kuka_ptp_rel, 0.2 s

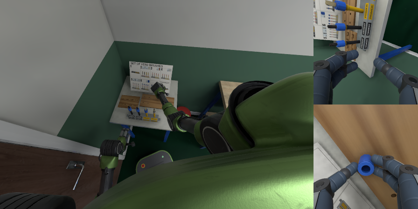R joints 1 22 61 -38 -62 -112, 633 -295 42, 2 -2 -100, -54 84 -3, 21, tips 0 -21 146, 12 17 147, -12 18 147. L joints -25 -31 137 0 -98 -1, 350 92 194, 67 -33 -66, -60 29 -75, 26, tips 0 22 145, 12 -21 147, -12 -21 147. Torso joints 785. Base. Head -22 60. Camera 94 -26 924, 46 -19 -87, -38 -92 0

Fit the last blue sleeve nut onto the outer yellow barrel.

R: GRIP(4.4)
R: SET_thumb({thumb_x 0.0, thumb_y 5.1, thumb_z -1.9})
R: SET_index({index_x 0.0, index_y -1.9, index_z -1.1})
R: SET_middle({middle_x 0.0, middle_y -2.5, middle_z -0.8})
L: GRIP(26.0)
